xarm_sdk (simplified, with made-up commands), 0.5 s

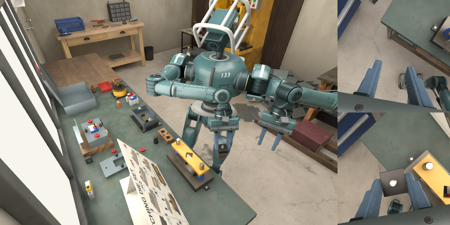R 434 140 217, 35 20 -91, 49 -87 0, 38. L 387 295 250, 30 -5 -95, -19 -98 -1, 38. Base. Camera 982 180 788, -71 -36 -61, -44 90 -3
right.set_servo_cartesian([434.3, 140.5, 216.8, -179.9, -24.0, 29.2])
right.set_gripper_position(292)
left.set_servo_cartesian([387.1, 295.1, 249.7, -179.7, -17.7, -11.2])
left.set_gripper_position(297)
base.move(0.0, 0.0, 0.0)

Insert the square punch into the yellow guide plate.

right.set_servo_cartesian([433.9, 140.8, 218.7, -179.9, -24.5, 29.2])
right.set_gripper_position(215)
left.set_servo_cartesian([386.6, 295.2, 250.2, -179.7, -17.7, -11.2])
base.move(-12.7, -20.3, -13.1)
